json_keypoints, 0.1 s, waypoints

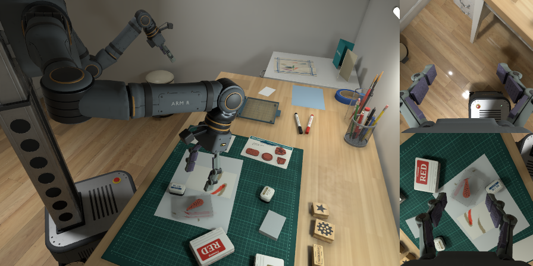R 338 -590 132, -33 -8 -94, -20 98 -1, 73. L 548 217 130, 50 0 -86, 0 -100 0, 106. Camera 131 -1028 646, 34 72 -61, 91 -42 1
{"right": {"points": [377.3, -580.4, 244.9, 346.8, -635.1, 132.4, 328.2, -543.9, 131.6]}, "left": {"points": [488.0, 217.3, 233.9, 548.2, 154.2, 130.1, 548.1, 280.2, 130.0]}}

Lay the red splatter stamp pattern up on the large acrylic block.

{"right": {"points": [377.9, -581.1, 253.1, 349.7, -650.9, 140.4, 324.7, -527.4, 140.6]}, "left": {"points": [489.0, 216.8, 234.3, 548.4, 154.0, 130.0, 548.3, 280.0, 130.2]}}
